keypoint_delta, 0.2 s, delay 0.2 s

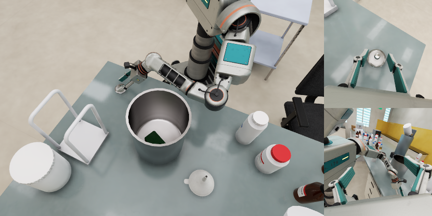R -58 508 1051, 60 15 -79, -68 -42 -60, 144. L -212 954 704, -69 72 1, 2 0 100, 60. Camera 999, 1 86 50, 100 -1 0

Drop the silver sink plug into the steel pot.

R500500500503502503497498498 L496513500500498500500499500
